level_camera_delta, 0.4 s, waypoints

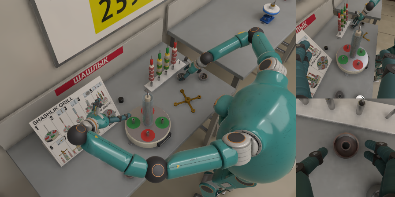R 231 1289 1157, -44 86 25, 50 0 87, 70, tips 0 -43 146, 12 44 147, -12 43 147. L -148 927 637, 40 47 79, 89 0 -45, 126, tips 0 75 145, 12 -74 147, -12 -74 147. Base. Camera 1334, 0 80 60, 100 0 0

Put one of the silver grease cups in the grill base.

R489522506500500500499t500499500i500499500m500500501 L500500500 B500500500
